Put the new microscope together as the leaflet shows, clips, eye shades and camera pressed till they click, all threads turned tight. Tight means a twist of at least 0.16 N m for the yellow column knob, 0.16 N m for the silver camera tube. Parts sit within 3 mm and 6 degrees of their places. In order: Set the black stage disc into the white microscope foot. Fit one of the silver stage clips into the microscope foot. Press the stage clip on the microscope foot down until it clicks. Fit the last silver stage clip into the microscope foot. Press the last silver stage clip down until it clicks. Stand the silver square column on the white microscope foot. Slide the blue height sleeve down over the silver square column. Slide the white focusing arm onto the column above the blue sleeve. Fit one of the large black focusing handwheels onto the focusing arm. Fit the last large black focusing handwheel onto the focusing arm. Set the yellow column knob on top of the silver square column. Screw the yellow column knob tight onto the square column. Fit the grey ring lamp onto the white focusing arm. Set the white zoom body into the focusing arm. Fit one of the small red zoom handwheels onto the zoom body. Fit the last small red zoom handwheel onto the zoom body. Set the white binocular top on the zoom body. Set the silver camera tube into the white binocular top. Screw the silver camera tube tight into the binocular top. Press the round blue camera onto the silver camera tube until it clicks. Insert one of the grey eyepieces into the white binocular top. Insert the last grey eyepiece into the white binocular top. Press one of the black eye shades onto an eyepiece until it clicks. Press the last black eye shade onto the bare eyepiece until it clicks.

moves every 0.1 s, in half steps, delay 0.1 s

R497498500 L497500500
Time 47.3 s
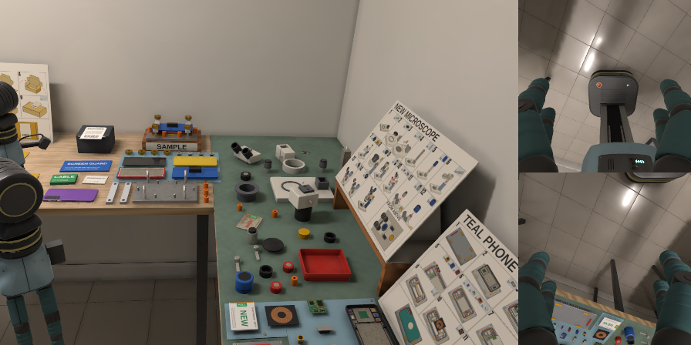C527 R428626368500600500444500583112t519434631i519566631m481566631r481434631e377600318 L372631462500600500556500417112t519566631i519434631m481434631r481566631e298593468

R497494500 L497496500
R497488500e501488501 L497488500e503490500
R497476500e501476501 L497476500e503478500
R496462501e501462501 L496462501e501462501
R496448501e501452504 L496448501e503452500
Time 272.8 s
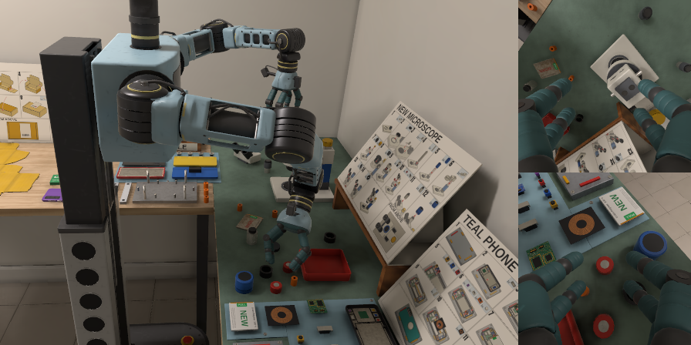C527 R528665458473571435408500538043t519470631i519530631m481530631r481470631e522576440 L529609569501600500561500579068t519543631i519458631m481458631r481542631e470564617

hold
hold
R494514486e497516486
R489530474e495530474
R485540465e493534470
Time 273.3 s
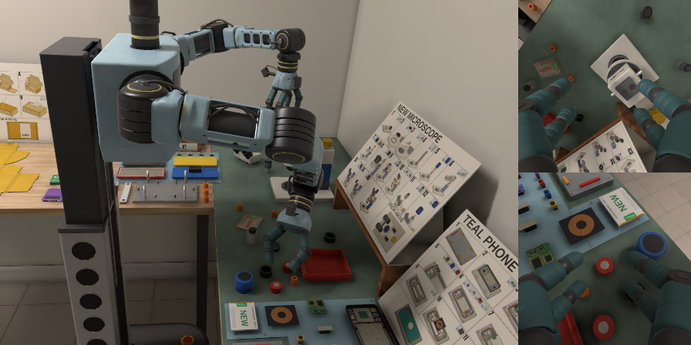C527 R527665458473571435408500538043t519470631i519530631m481530631r481470631e522576439 L529609569501600500561500579068t519543631i519458631m481458631r481542631e470564617

R485540465
R486534466
R488528473e495522480
R489520480e493524479
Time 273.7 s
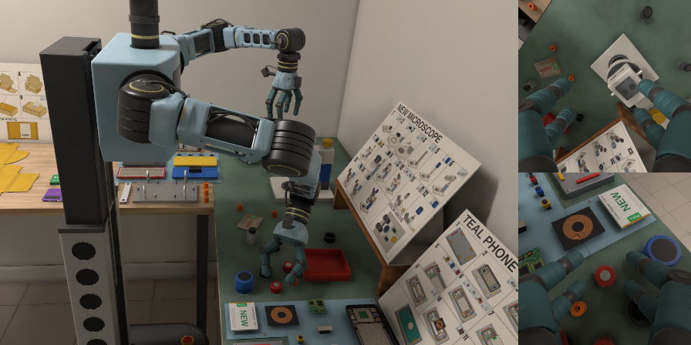C527 R525672452473570434408500538043t519470631i519530631m481530631r481470631e521581435 L529609568501600500561500579068t519543631i519458631m481458631r481542631e470564617

R490516484e493520479
hold
R496506493
hold
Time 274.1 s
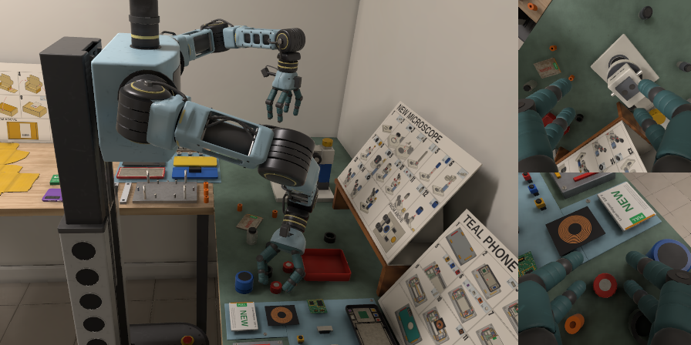C527 R524675449473571435408500538043t519470631i519530631m481530631r481470631e520584432 L529609569501600500561500579068t519543631i519458631m481458631r481542631e470564617

hold
hold
Rt500513500i500491500m500491500r500509500
hold
Ri500491500m500491500r500509500
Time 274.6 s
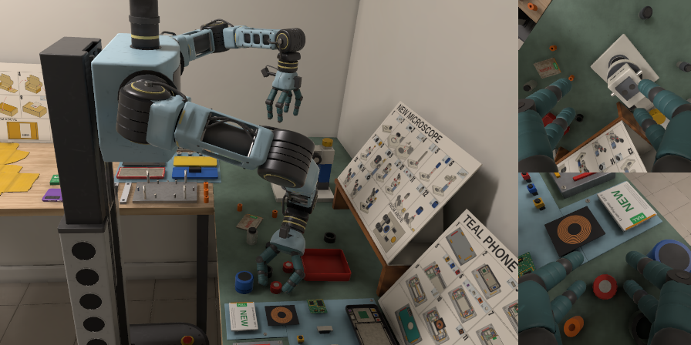C527 R524675449473571435408500538041t519472631i519529631m481529631r481471631e520584432 L529609569501600500561500579068t519543631i519458631m481458631r481542631e470564617

Ri500492500m500492500r500508500
hold
Rm500495500r500505500
Rm500492499r500508499
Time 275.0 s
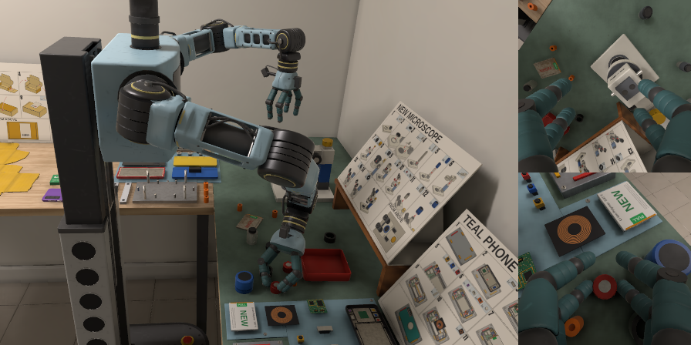C527 R524675449473571435408500538019t519483631i519519631m481520631r481480631e520584432 L529609569501600500561500579068t519543631i519458631m481458631r481542631e470564617

Rm500489498r500511498
Rm500488497r500512497
Rm500486496r500514496
Rm500485495r500515495
hold
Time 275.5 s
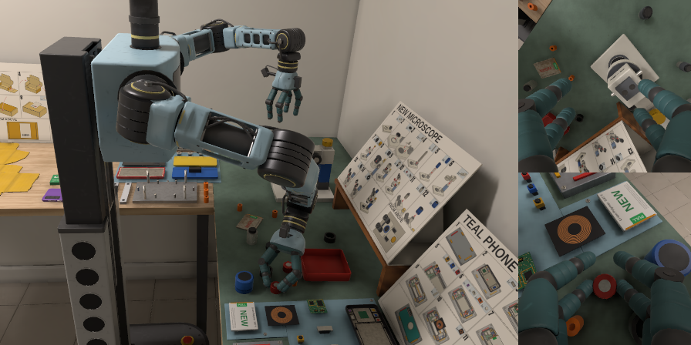C527 R524675449473571435408500538017t519483631i519517631m481519632r481481632e520584432 L529609569501600500561500579068t519543631i519458631m481458631r481542631e470564617

hold
R499476499
R499454504503500500500
R505442526508498500500
R511442554518498502500
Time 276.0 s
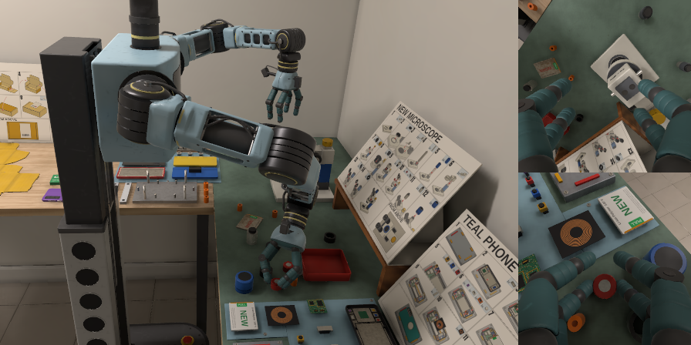C527 R524670450473572436408500538017t519483631i519517631m481519632r481481632e520581430 L529609568500600500561500579068t519543631i519458631m481458631r481542631e470564617

R519450591534496503500
R526454620547494505500
R530456639561490505500
R531456646571488503500
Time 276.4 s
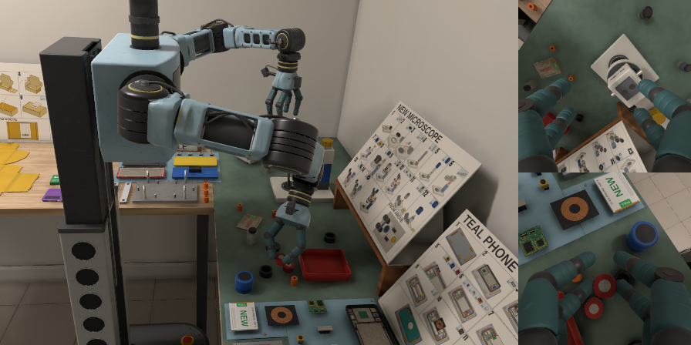C527 R527663465473581448407491535017t519483631i519517631m481519632r481481632e521578431 L529609569500600500561500579068t519543631i519458631m481458631r481542631e470564617

R533456647579486498500
R531458646585484495500
R533458645588482492500
R531460643589482488500
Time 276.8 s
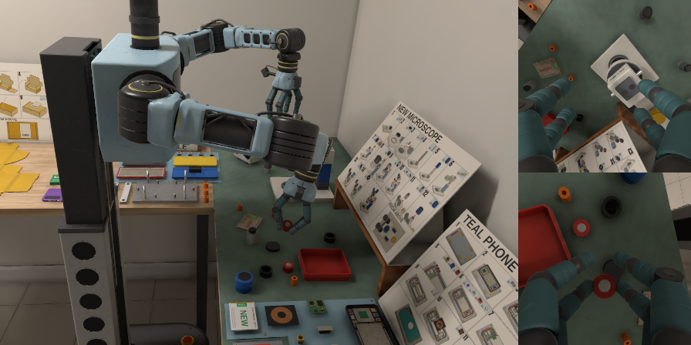C527 R532657489476596484404479521017t519483631i519517631m481519632r481481632e521576431 L529609569501600500561500579068t519543631i519458631m481458631r481542631e470564617

R533460645588482484500
R531460646586482480500
R533460647582484475500
R533460647578484474500
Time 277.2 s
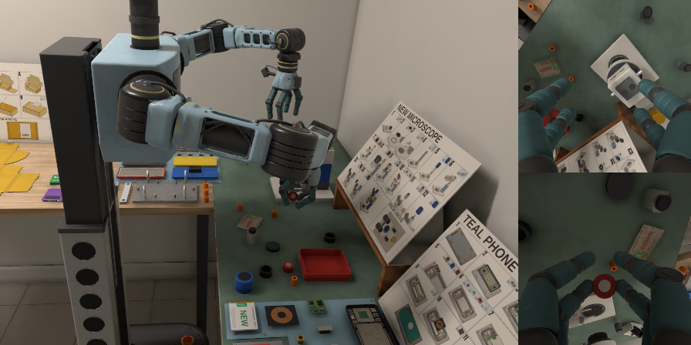C527 R538651514482595527402481501017t519483631i519517631m481519632r481481632e520579429 L529609569501600500561500579068t519543631i519458631m481458631r481542631e470564617

R531462643571488472500
R529464637562490475500
R523470623550494479500
R518476603537496483500
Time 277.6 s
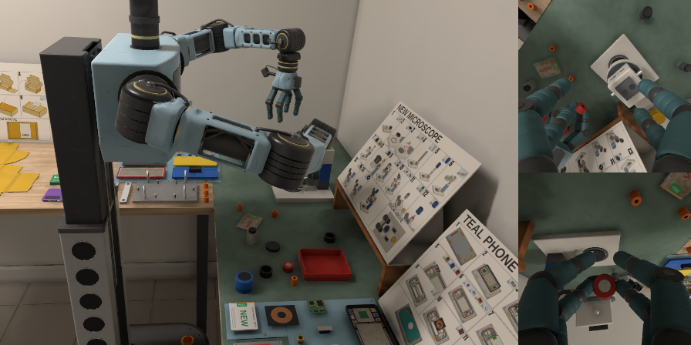C527 R543644537490580559401496489017t519483631i519517631m481519632r481481632e520586434 L529609569501600500561500579068t519543631i519458631m481458631r481542631e470564617

R509484584523500489500
R502492562513500493500
R498496538
hold
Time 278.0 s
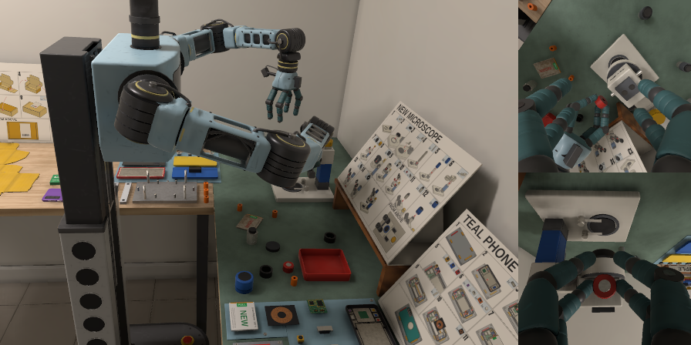C527 R544642551493573568401503488017t519483631i519517631m481519632r481481632e519589443 L529609569501600500561500579068t519543631i519458631m481458631r481542631e470564617

R497498506
R499500499501502499500
R499500499
hold
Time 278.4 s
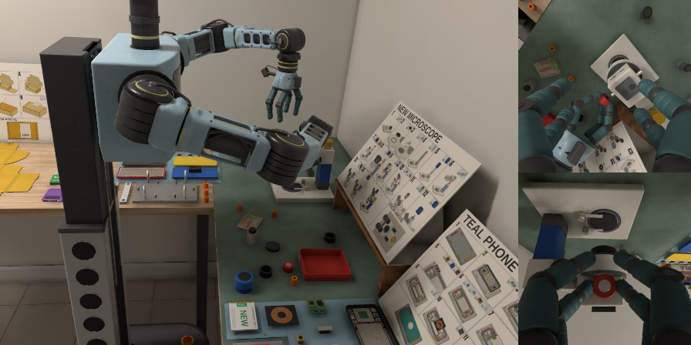C527 R544642553494572569401503488017t519483631i519517631m481519632r481481632e519589445 L529609569501600500561500579068t519543631i519458631m481458631r481542631e470564617

hold
R497498500
R499498504503502500500
R499498507506502500500
R499498510
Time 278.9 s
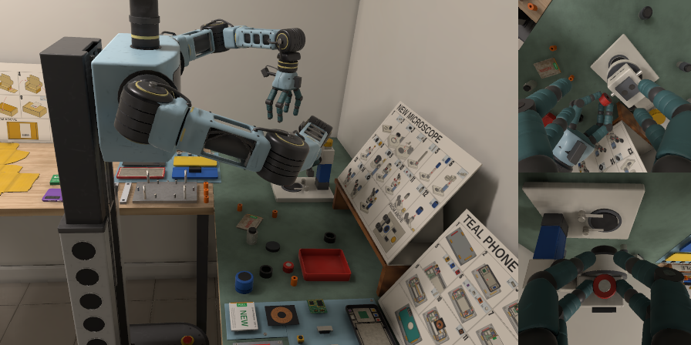C527 R544642553495572569401504489017t519483631i519517631m481519632r481481632e519590445 L529609569501600500561500579068t519543631i519458631m481458631r481542631e470564617

R497498511
R496498510
R496498510
R497498508
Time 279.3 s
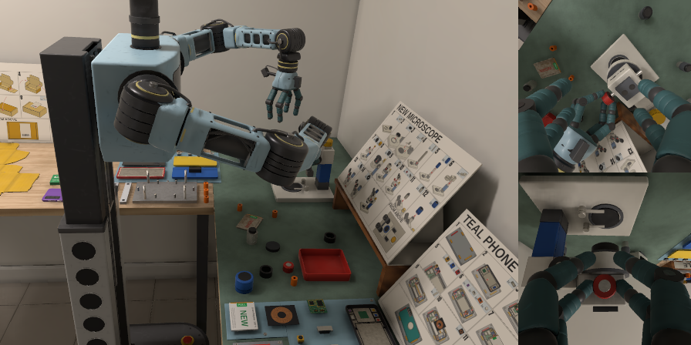C527 R545642555495571571401504489017t519483631i519517631m481519632r481481632e518590446 L529609569501600500561500579068t519543631i519458631m481458631r481542631e470564617

R497498508
R497498508
R497498508
R497498508
